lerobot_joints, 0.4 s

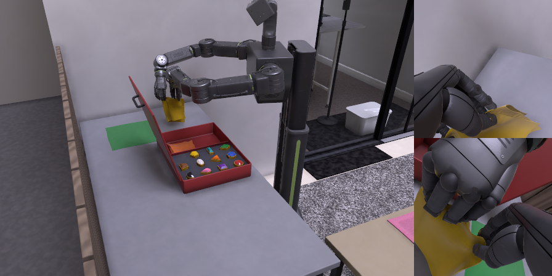R joints 84 43 -92 72 123 -67 -70, 571 -185 161, 1 2 -100, 1 100 2, 0, tips 14 36 102, 17 47 105, 4 46 105, -11 43 102, -23 44 92. L joints 82 1 -90 72 97 -53 -25, 489 -177 162, 0 -1 -100, 0 100 -1, 0, tips 12 -25 104, 20 -37 104, 4 -38 106, -11 -39 103, -23 -39 92. Torso joints 735. Base. Camera 422 1612 951, -4 -86 -51, -100 6 -2
{"right_j1.pos": 84.3, "right_j2.pos": 43.2, "right_j3.pos": -91.7, "right_j4.pos": 72.1, "right_j5.pos": 123.4, "right_j6.pos": -66.6, "right_j7.pos": -70.3, "right_grip.pos": 0, "right_thumb_x.pos": 13.7, "right_thumb_y.pos": 36.1, "right_thumb_z.pos": 102.2, "right_index_x.pos": 17.2, "right_index_y.pos": 46.8, "right_index_z.pos": 104.5, "right_middle_x.pos": 4.0, "right_middle_y.pos": 46.4, "right_middle_z.pos": 104.6, "right_ring_x.pos": -10.8, "right_ring_y.pos": 42.6, "right_ring_z.pos": 102.2, "right_little_x.pos": -22.7, "right_little_y.pos": 43.9, "right_little_z.pos": 91.7, "left_j1.pos": 82.0, "left_j2.pos": 1.1, "left_j3.pos": -89.5, "left_j4.pos": 71.6, "left_j5.pos": 96.9, "left_j6.pos": -52.6, "left_j7.pos": -24.7, "left_grip.pos": 0, "left_thumb_x.pos": 12.4, "left_thumb_y.pos": -24.9, "left_thumb_z.pos": 104.1, "left_index_x.pos": 20.3, "left_index_y.pos": -36.6, "left_index_z.pos": 103.6, "left_middle_x.pos": 4.3, "left_middle_y.pos": -38.2, "left_middle_z.pos": 105.5, "left_ring_x.pos": -10.8, "left_ring_y.pos": -38.6, "left_ring_z.pos": 102.6, "left_little_x.pos": -22.7, "left_little_y.pos": -39.5, "left_little_z.pos": 92.1, "t1.pos": 734.6, "forward.pos": 0.0, "left.pos": 0.0, "turn_left.pos": 0.0}

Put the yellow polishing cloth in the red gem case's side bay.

{"right_j1.pos": 90.4, "right_j2.pos": 45.1, "right_j3.pos": -92.3, "right_j4.pos": 84.6, "right_j5.pos": 125.2, "right_j6.pos": -71.0, "right_j7.pos": -67.7, "right_grip.pos": 0, "right_thumb_x.pos": 14.7, "right_thumb_y.pos": 47.6, "right_thumb_z.pos": 97.4, "right_index_x.pos": 16.8, "right_index_y.pos": 39.2, "right_index_z.pos": 102.0, "right_middle_x.pos": 4.1, "right_middle_y.pos": 41.8, "right_middle_z.pos": 102.6, "right_ring_x.pos": -10.8, "right_ring_y.pos": 42.8, "right_ring_z.pos": 102.2, "right_little_x.pos": -22.6, "right_little_y.pos": 43.9, "right_little_z.pos": 91.7, "left_j1.pos": 90.5, "left_j2.pos": 9.1, "left_j3.pos": -92.2, "left_j4.pos": 93.9, "left_j5.pos": 86.2, "left_j6.pos": -50.2, "left_j7.pos": 7.1, "left_grip.pos": 0, "left_thumb_x.pos": 14.5, "left_thumb_y.pos": -42.3, "left_thumb_z.pos": 98.2, "left_index_x.pos": 16.1, "left_index_y.pos": -29.6, "left_index_z.pos": 100.0, "left_middle_x.pos": 4.2, "left_middle_y.pos": -32.7, "left_middle_z.pos": 102.6, "left_ring_x.pos": -10.7, "left_ring_y.pos": -38.4, "left_ring_z.pos": 102.4, "left_little_x.pos": -22.6, "left_little_y.pos": -39.5, "left_little_z.pos": 92.1, "t1.pos": 732.5, "forward.pos": -0.2, "left.pos": 0.0, "turn_left.pos": 0.0}
